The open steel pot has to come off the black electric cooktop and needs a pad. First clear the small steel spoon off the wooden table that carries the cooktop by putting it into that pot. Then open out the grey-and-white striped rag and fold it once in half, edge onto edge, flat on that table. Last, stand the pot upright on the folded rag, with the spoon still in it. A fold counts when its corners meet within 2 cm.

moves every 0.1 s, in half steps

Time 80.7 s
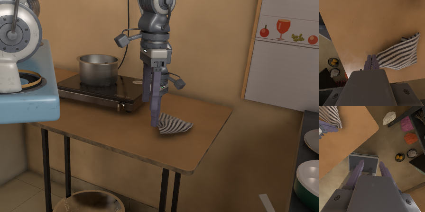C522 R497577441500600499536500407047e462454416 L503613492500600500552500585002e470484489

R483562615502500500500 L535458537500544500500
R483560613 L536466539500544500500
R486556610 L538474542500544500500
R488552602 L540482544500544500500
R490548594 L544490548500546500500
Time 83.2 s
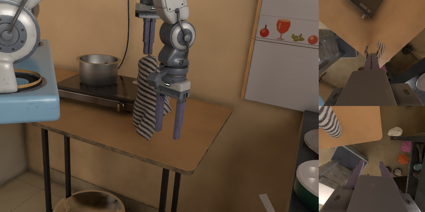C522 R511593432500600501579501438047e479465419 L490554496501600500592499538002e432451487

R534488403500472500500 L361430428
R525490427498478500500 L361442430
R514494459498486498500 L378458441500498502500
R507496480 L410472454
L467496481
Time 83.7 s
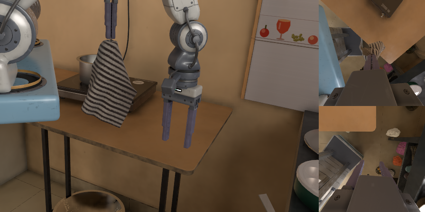C522 R515591420500600500586500449047e481463410 L465543483501600501592499540002e401445482

L522520507
L573550531
L604576546
L624596555
L634608559
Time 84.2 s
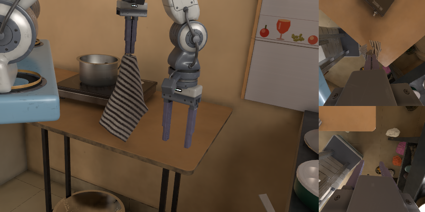C522 R515591420500600500586500449047e481463410 L482557491499600500592501540002e421447484

L640618562500500494500
L642622564500500490500
L642626564502500488500
L642628564502500488500
L642628564502500488500
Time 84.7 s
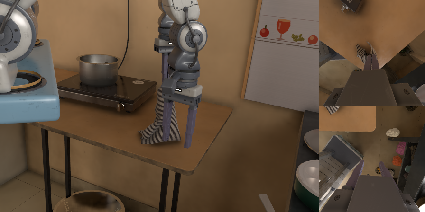C522 R515591420500600500586500449047e481463410 L513584504504600501592496540002e455466493

L638626562502500488500
L634622559505500486500
L626616555505500486500
L614606551505500486500
L600594544504500488500
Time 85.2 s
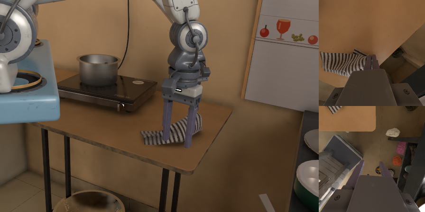C522 R515591420500600500586500449047e481463410 L540609516512599503591488540002e475497500

L579576535504500488500
L559556524
R500500500 L535532513
L518514507500502496500
hold
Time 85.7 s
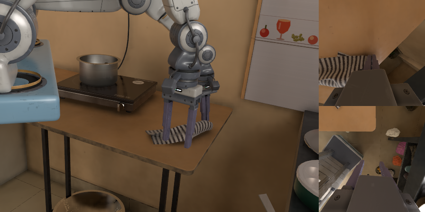C522 R515591420500600500586500449047e481463410 L550619520516599504590484539002e480515502

hold
hold
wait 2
R493508526500508500500
R484518553500516500500
R474528587500526500500
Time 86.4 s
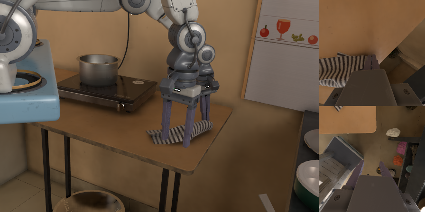C522 R514593424500600500584500446047e481464412 L550618520517599504590483539002e480515503

R470534607500532500500
R467538619500536500500
R465540623500538500497
R463542623502538500500
R463540623502538500500
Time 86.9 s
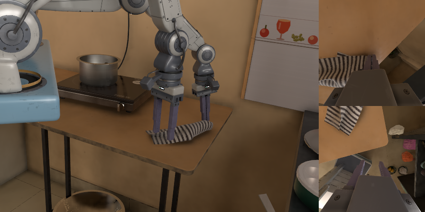C522 R507601449500600499567499426044e481471430 L550618520517599504590483539002e480515502

R465540625502538500500
R465538623502536500500
R467532617502532500500
R470526607502526500500
R472522601502522500500
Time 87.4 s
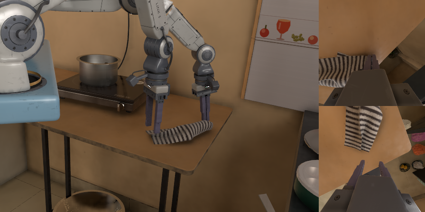C522 R500608475500600500546500411044e476481447 L550618520517599504590483539002e480515503

R474520595500518502500
R477514583500514500500
R483510567502510500500
R488506542502506500500
R495504520
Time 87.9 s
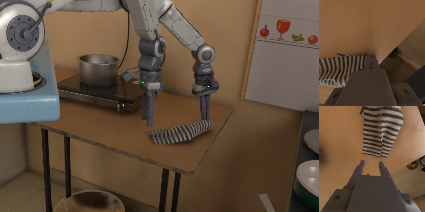C522 R496612491500600500537500407044e472489455 L550618520517599504590483539002e480515503

hold
hold
hold
R504516508498500500500 L500500500492500498500
R507530518496500498500 L500500500484500495500
R515536531 L500500500478500493500
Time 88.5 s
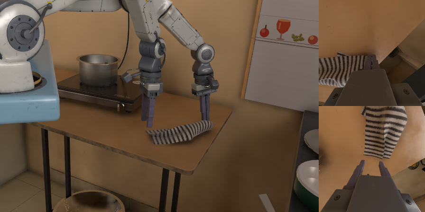C522 R496614494500600499536499407044e472492457 L550619520518598500590484540002e479515504

R521530537496498498500 L500498500476500493500
R523528537
R519528531 L502500502490500498500
R511528518498500498500
R506526508 L500500500
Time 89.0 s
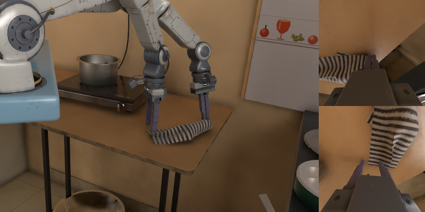C522 R500621500501600497537497407044e473502461 L550618520520597489590486542002e478516508

R502522502
R502514502
R500508500
R500504500
hold
hold
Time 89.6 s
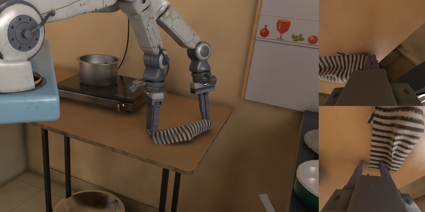C522 R500624501501600497537496407044e474505462 L550618520520597489590486542002e478516508

R500502500500500500494
hold
hold
R500502500500500500494
hold
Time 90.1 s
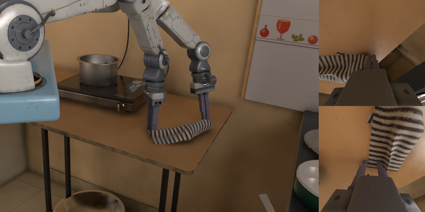C522 R500624501501600497537496407032e474505462 L550618520520597489590486542002e478516508

R500502498500500500494
hold
R500502500500500500494
hold
R500502500500500500494
